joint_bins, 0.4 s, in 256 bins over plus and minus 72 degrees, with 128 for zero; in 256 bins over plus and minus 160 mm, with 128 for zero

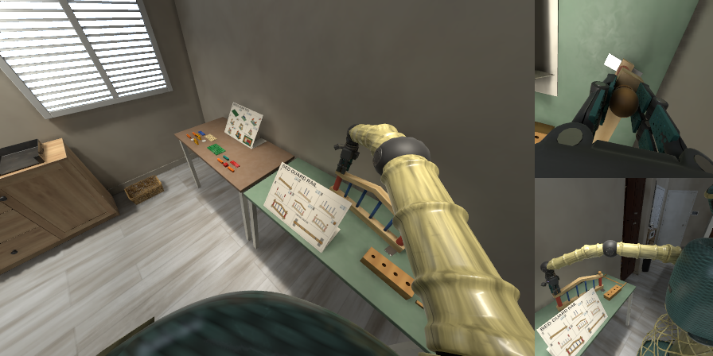R joints 98 -7 1 32 0 -66 124, 1037 -108 217, 0 0 -100, 89 -45 0, 33. Torso joints 791. Base. Camera 129 28 885, 69 26 -68, 35 -94 0

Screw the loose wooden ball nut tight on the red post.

128 127 125 129 131 128 146 0 128 128 128 128
